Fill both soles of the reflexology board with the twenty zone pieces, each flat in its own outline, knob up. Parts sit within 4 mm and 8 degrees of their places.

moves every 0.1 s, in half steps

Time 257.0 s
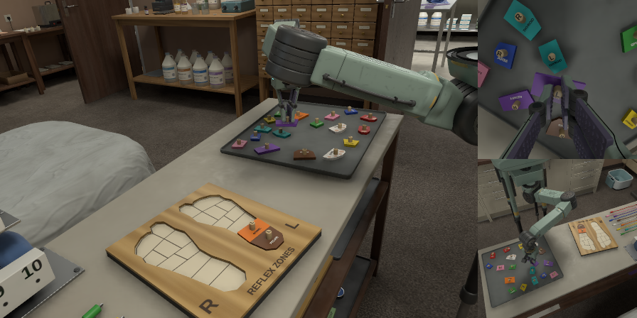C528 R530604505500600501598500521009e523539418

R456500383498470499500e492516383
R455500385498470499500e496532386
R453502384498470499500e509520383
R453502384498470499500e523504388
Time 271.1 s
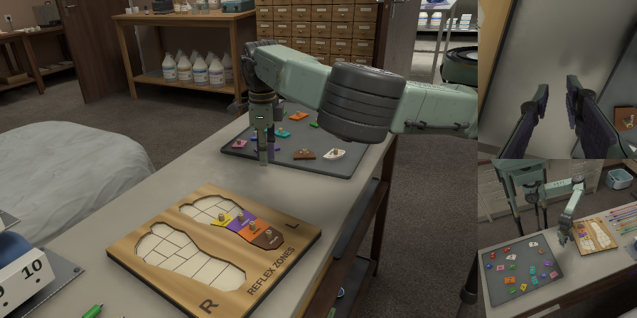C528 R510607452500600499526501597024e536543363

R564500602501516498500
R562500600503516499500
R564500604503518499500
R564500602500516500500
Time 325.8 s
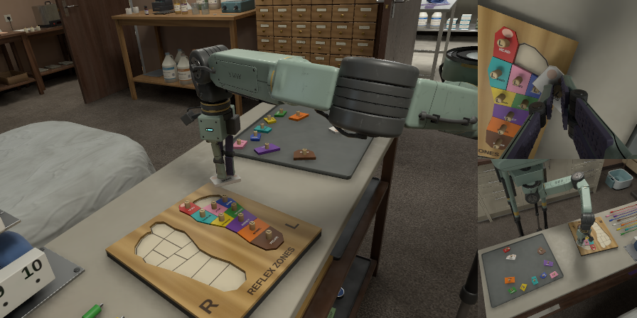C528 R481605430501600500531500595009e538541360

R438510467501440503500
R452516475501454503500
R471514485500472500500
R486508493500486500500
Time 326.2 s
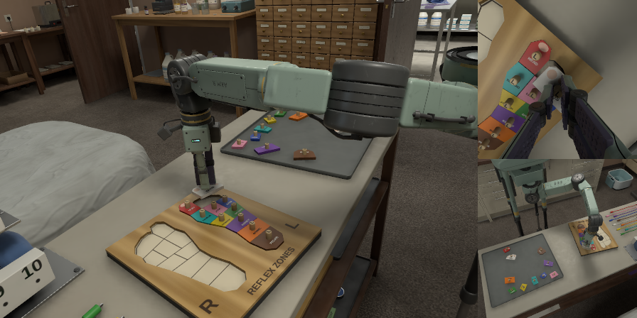C528 R472607425501600500502500600009e537542362

hold
R498502499
hold
hold
R502508501
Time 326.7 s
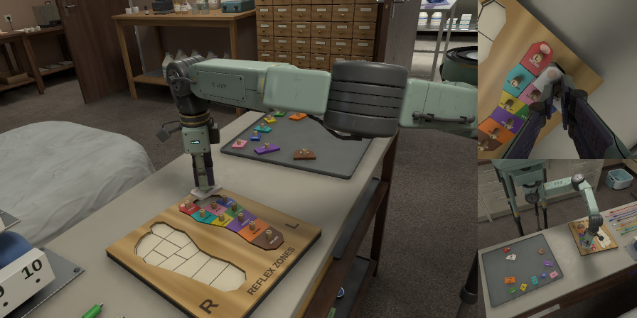C528 R472608425500600500501500600009e537542362

R502516501500502500500
R500522500
R500524500
R500522500
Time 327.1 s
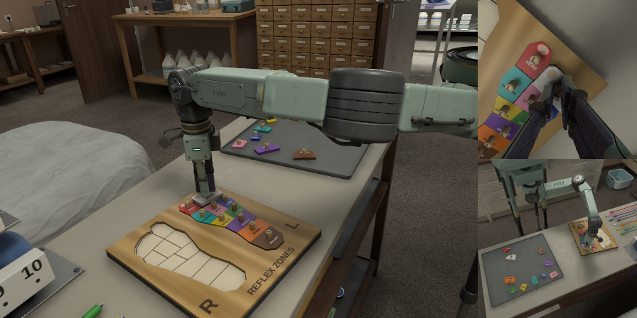C528 R472613425500600500501500600009e536544362

R500516500
R500512500
R500508500
R500504500
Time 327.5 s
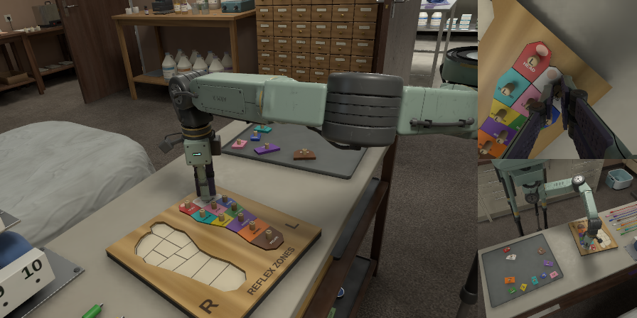C528 R472615425500600500501500600009e536545362

hold
R500502500
hold
R500502500500500500510
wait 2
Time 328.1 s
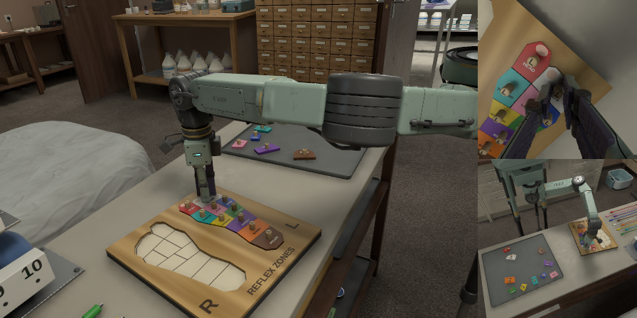C528 R472615425500600500501500600019e536545362

hold
R500498500
R500492500
R502482501500500500504
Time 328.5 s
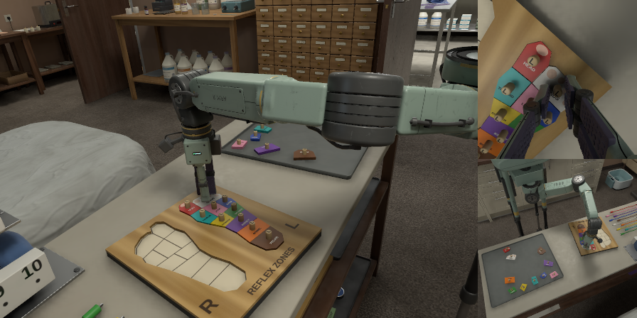C528 R472614425500600500501500600019e536545362

R512468508500498500500
R522458517500494500500
R544466532500486500500
R564484548500480500500e504492498
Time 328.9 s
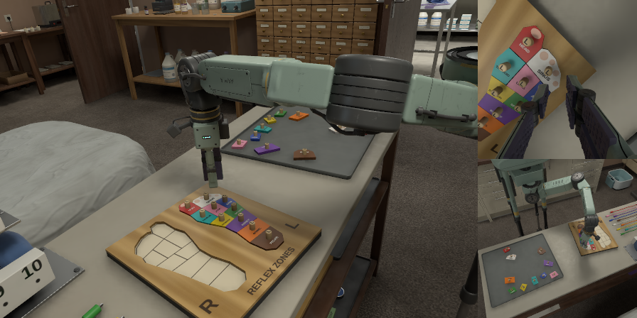C528 R479607430500600500494500600023e538540362

R583496563500474500500e498506499
R590500571500470500500e495496511
R595500574500470500500e492496516
R594500571501470498500e484510520
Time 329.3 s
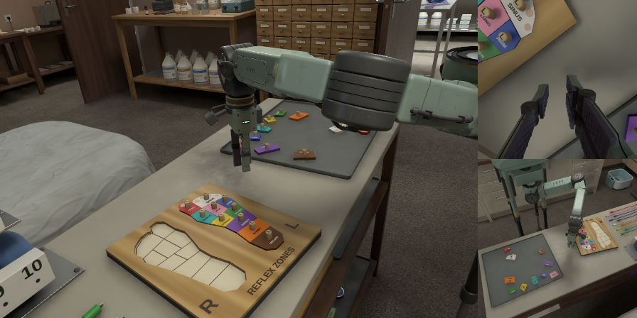C528 R498607446499600500473500596023e537540363

R596500572501468498500e481504528
R594500571501470498500e481492538
R597500574501470498500e473506547
R597502574501468498500e470508555
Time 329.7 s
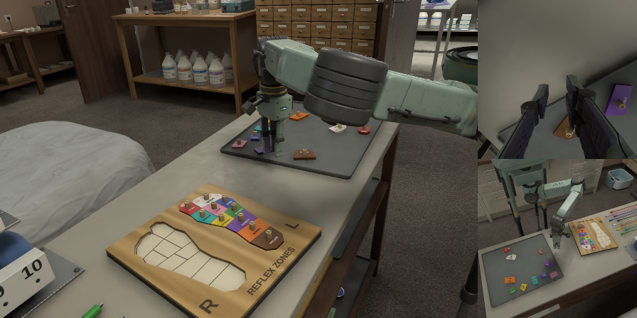C528 R519607461499600500452500588023e532540370

R593506573501468498500e473494564
R588512567501472498500
R574520555501476498500
R557524544501480498500
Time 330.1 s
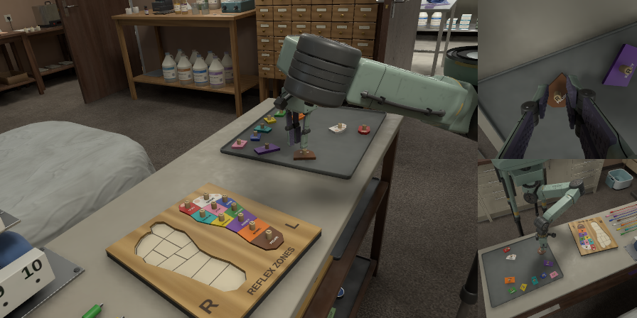C528 R536610475500600500436500577023e527538384

R535520526501488498500
R515512513
R504506505500498500500
R502502501
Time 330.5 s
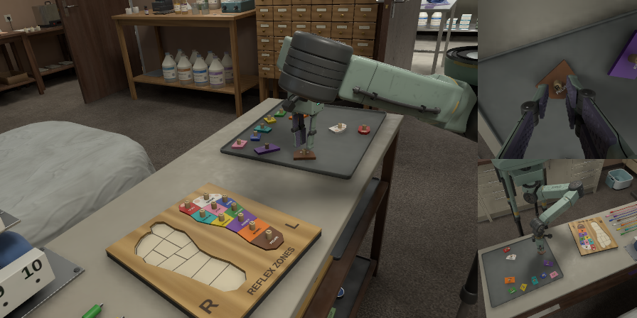C528 R539612478500600500433500574023e526537389

R500500500
hold
hold
R500506500
R500512500
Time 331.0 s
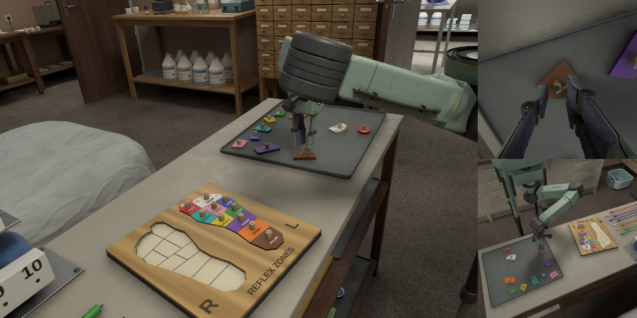C528 R539613478500600500433500574023e526537389

R501520498
R501524498
R500518500
R500512500500500500476
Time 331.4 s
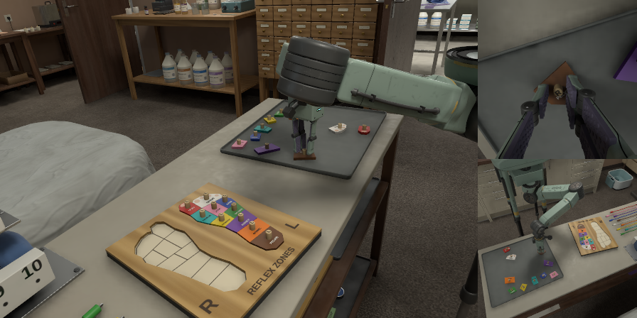C528 R539617477500600500433500574023e525539390

R500506500
hold
hold
R500500500
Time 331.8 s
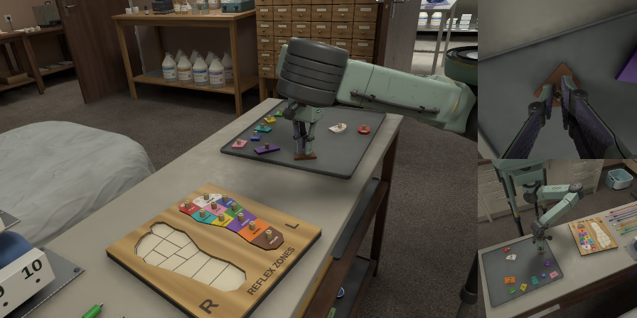C528 R539618477500600500433500574010e525539390

hold
R500498500
R499490497500502500500
R497476491500506500500
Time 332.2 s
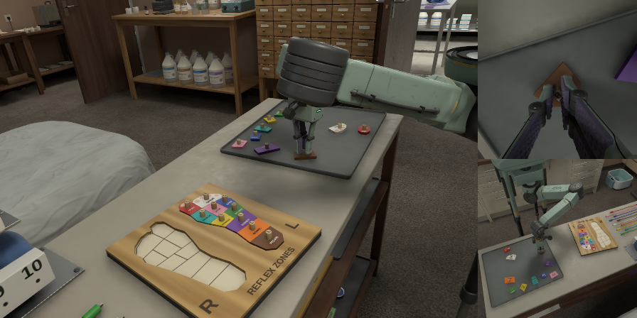C528 R539617477500600500433500575009e525539390

R488454472500514500500e511498462
R475438451500526500500e511526437
R461448425501540498500e518542413
R450468403498552499500e531538398
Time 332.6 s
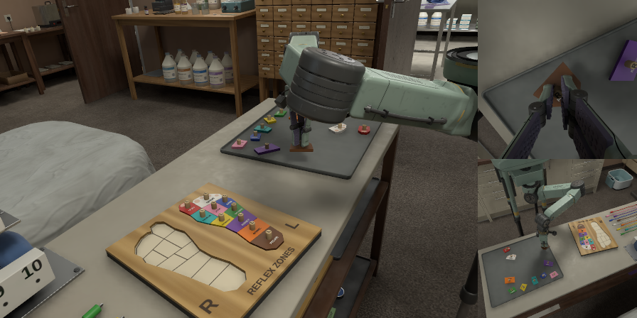C528 R536607470500600501445499583009e528543377

R444486390497560501500e546526393
R445496385497564501500e555524397
R443500384498564499500e560530401
R443502384500562500500e560540415
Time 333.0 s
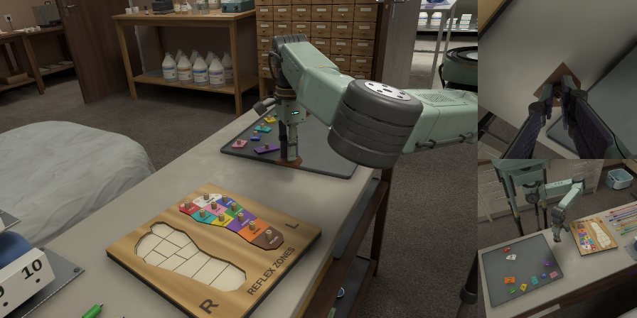C528 R524604446500600500486500599009e540550354

R442500386499562502500
R442500386499562502500
R442500383497564501500e561524442
R445502385497562501500e559508453
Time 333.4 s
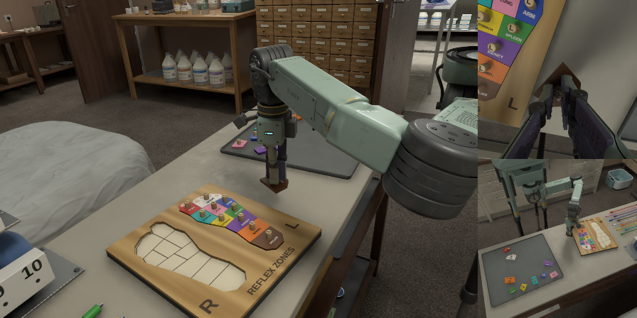C528 R511604418500600501537499593009e554557339

R443502384499564502500e560484461
R442500383499564502500e554488467
R442498386499564502500
R444500387499564502500
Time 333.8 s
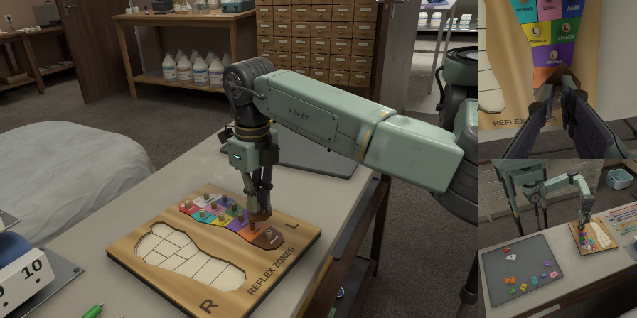C528 R499604393500600501575500566009e565557332

R444504390500562500500e521508487
R446504391497560501500e516484494
R453510405497552501500e509488497
R464514429499540502500e504504498
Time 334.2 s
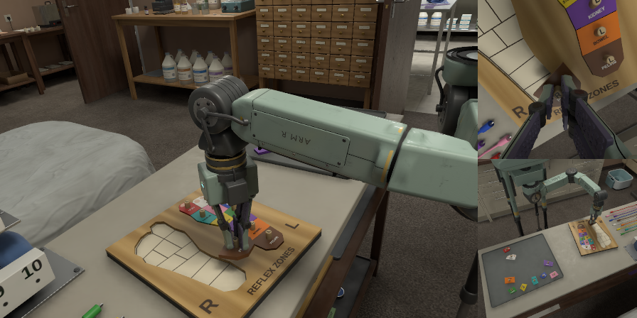C528 R488605370501600500596499529009e568557330

R476514457499526502500
R487510479499514502500
hold
hold
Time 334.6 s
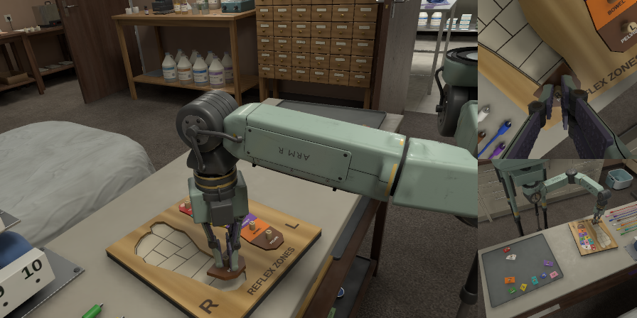C528 R485608364500600500599500516009e568558330

hold
R499504502500506500500
R499508502500510500500
R499514502500510500500
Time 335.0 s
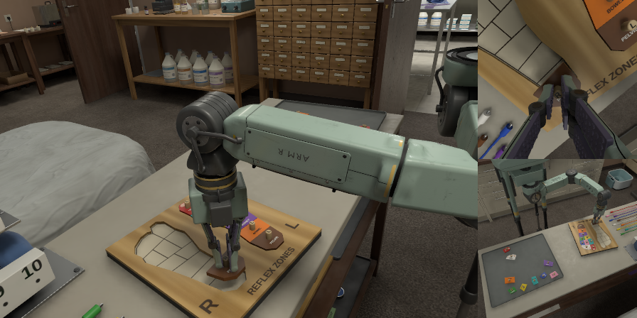C528 R485608364500600500599500513009e568559330

R500516500500508500500
R500518500
R500520500500502500500
R500520500
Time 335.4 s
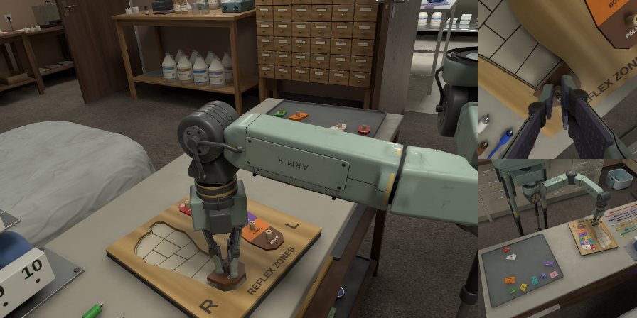C528 R485612364500600500600500509009e568561330

R500516500
R500510500
R500508500
hold
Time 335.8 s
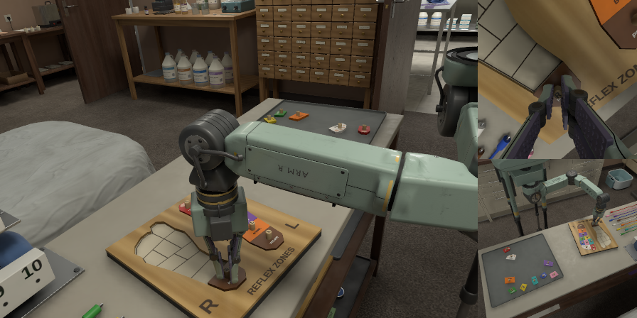C528 R485615364500600500600500509009e568562330

hold
hold
R500500500500500500510
hold
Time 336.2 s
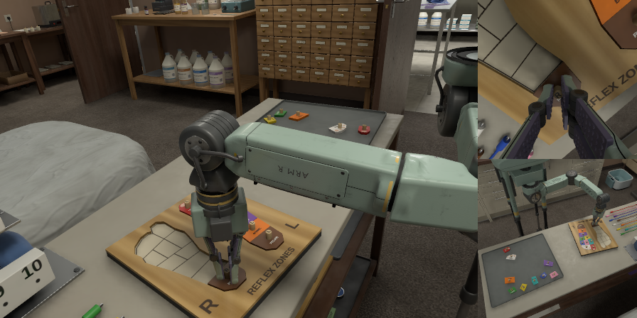C528 R485615364500600500600500509011e568562330

hold
hold
hold
hold
R500496500
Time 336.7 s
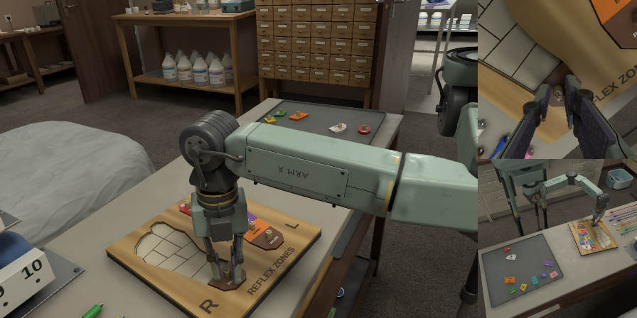C528 R485615364500600500600500509020e568562330

R502486501
R503472509500500500504
R507460522500498500500
R514464543500494500500
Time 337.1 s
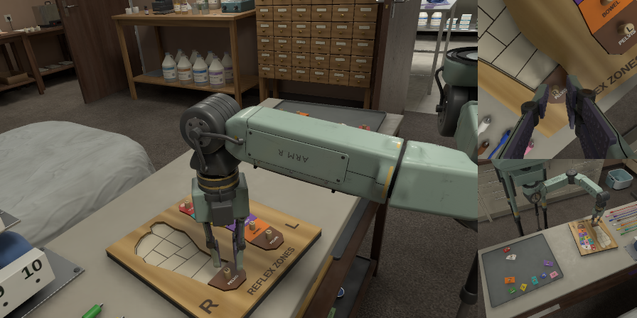C528 R486609367500600500600500510024e568559330

R523478569500490500500
R531492593500486500500
R537498610501484498500
R539500616501484498500
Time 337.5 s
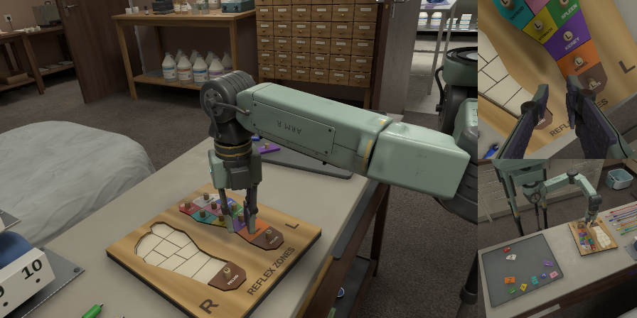C528 R493607388500600500598500520024e565556332

R541500617500484500500
R542500620500484500500
R539500616501484498500
R542500620503484499500
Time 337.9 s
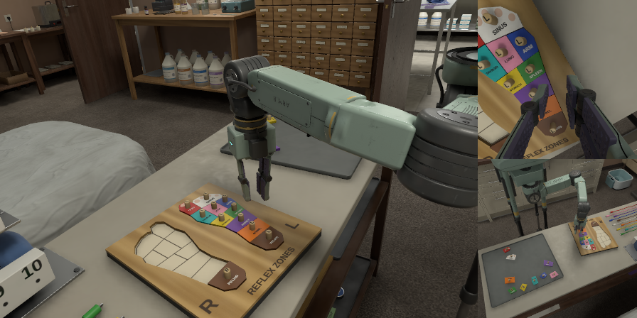C528 R501607414500600499595500532024e555553339

R541500617503484499500
R541500617501484498500
R538500618501484498500e437490568
R538500618502484501500
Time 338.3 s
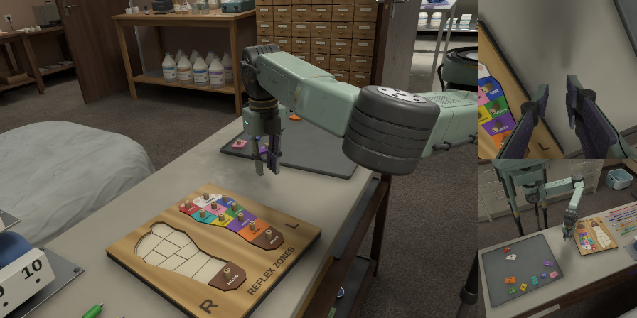C528 R510607439500600500590500543024e542549352

R540500619502482501500
R541500617500482500500
R540500619501484498500
R540500619503484499500
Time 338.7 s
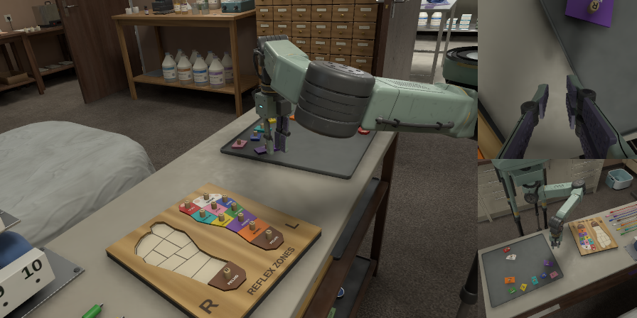C528 R518607465500600499584500554024e529545373

R539500616502484501500
R541500617502484501500
R540500619502484501500
R539500621503482499500
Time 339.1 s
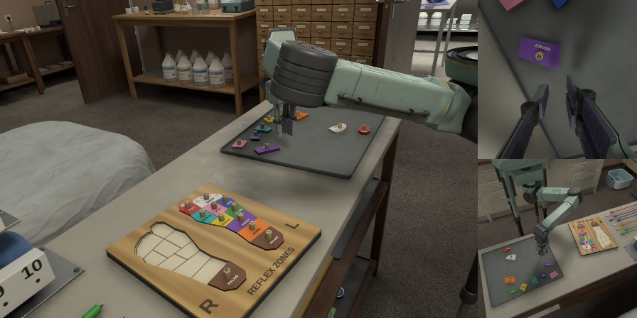C528 R525607487500600499578501562024e523542397

R540500619501482498500
R539500616502484501500
R539500616502484501500
R539500616502484501500
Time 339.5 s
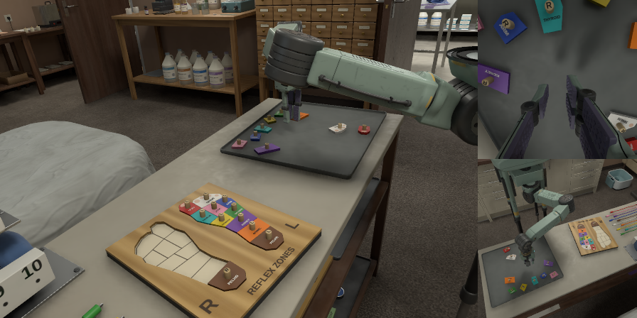C528 R535607516500600499568500573024e523541423

R540500619502484501500
R538502618502484501500
R536506614502484501500
R533516600502486501500
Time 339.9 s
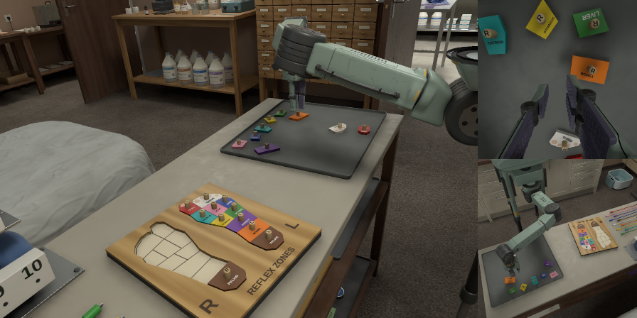C528 R543608541500600499559501581024e530543449

R527524584502490501500
R517526557502492501500
R507520532
R501510513
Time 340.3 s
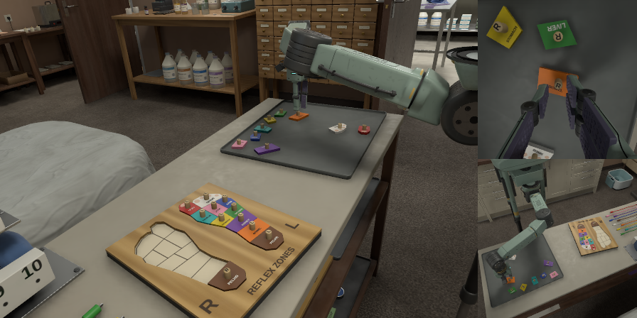C528 R547612552500600499555501583024e537548462

hold
hold
hold
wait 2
R498500499
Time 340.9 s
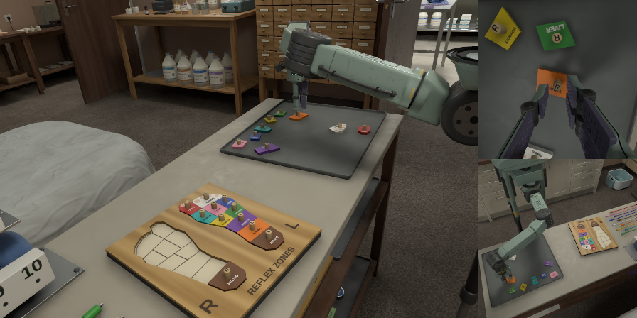C528 R547612552500600500555500583024e537548462

hold
hold
hold
R500506500
R500514500
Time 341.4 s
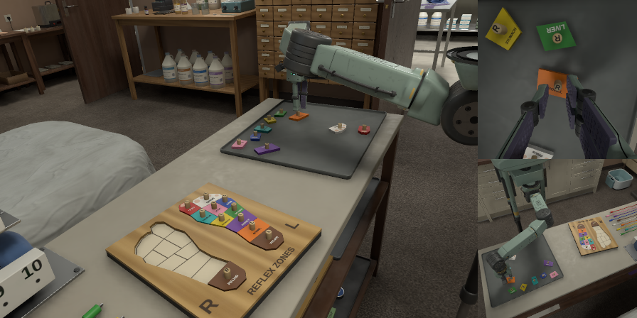C528 R546613552500600500555500583024e536548462

R500520500
R500522500
R500518500
R500512500500500500476
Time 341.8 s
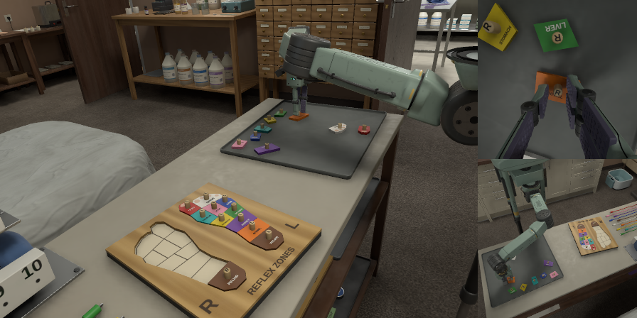C528 R546617552500600500555500583024e536550462

R500506500
hold
hold
hold
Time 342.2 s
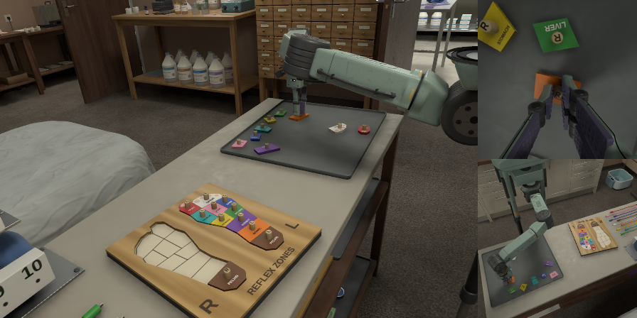C528 R546618552500600500555500583010e536550462

hold
R500498500
R498490499
R498478496
